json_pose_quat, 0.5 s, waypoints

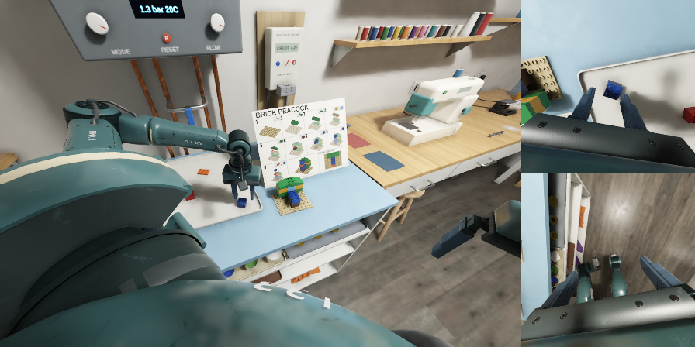R 394 -135 1008, 0 0 -100, 0 -100 0, 110. L 342 371 840, 0 -1 -100, -62 78 -1, 46. Base. Head 43 42. Camera 90 57 1301, 54 51 -67, 68 -73 0
{"right": {"position": [0.394, -0.135, 1.008], "rotation": [0.000, -1.000, 0.000, 0.000], "gripper": 0.110}, "left": {"position": [0.342, 0.371, 0.840], "rotation": [0.000, -0.328, 0.945, -0.003], "gripper": 0.046}, "base": [0.000, 0.000, 0.000], "head": [0.751, 0.733]}

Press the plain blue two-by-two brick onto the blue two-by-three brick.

{"left": {"position": [0.337, 0.379, 0.832], "rotation": [0.001, -0.323, 0.947, 0.000]}, "head": [0.748, 0.733]}
